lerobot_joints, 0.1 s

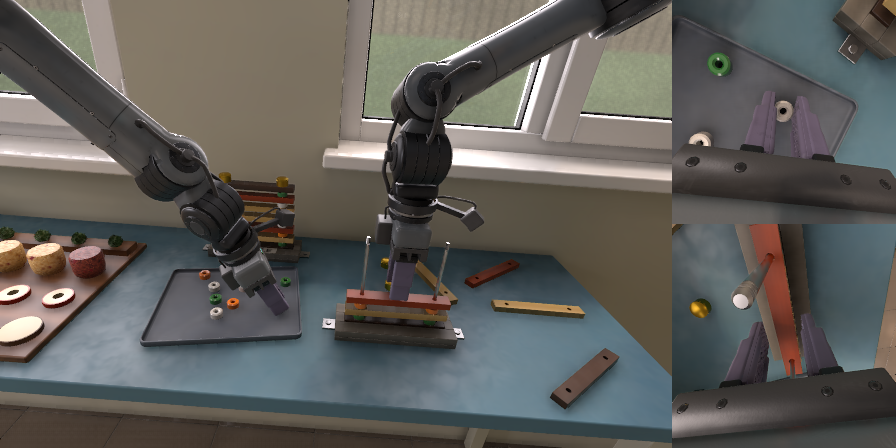R joints 71 2 -123 98 -59 -23 95, 276 6 98, 0 0 -100, -100 0 0, 36. L joints 43 56 -107 101 -11 -17 -134, 301 208 23, 18 -40 -90, -91 -42 0, 20. Torso joints 556. Base. Camera -188 110 429, 89 0 -45, 4 -100 6
{"right_j1.pos": 71.4, "right_j2.pos": 2.0, "right_j3.pos": -122.6, "right_j4.pos": 98.0, "right_j5.pos": -59.2, "right_j6.pos": -22.7, "right_j7.pos": 95.1, "right_grip.pos": 38, "left_j1.pos": 42.5, "left_j2.pos": 56.1, "left_j3.pos": -107.4, "left_j4.pos": 101.0, "left_j5.pos": -11.5, "left_j6.pos": -17.0, "left_j7.pos": -133.6, "left_grip.pos": 21, "t1.pos": 555.5, "forward.pos": 0.0, "left.pos": 0.0, "turn_left.pos": 0.0}

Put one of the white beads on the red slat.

{"right_j1.pos": 76.8, "right_j2.pos": 2.7, "right_j3.pos": -119.7, "right_j4.pos": 105.2, "right_j5.pos": -63.7, "right_j6.pos": -20.2, "right_j7.pos": 101.2, "right_grip.pos": 38, "left_j1.pos": 45.8, "left_j2.pos": 58.5, "left_j3.pos": -108.3, "left_j4.pos": 106.6, "left_j5.pos": -13.6, "left_j6.pos": -19.5, "left_j7.pos": -131.6, "left_grip.pos": 0, "t1.pos": 555.6, "forward.pos": 0.0, "left.pos": 0.1, "turn_left.pos": 0.0}
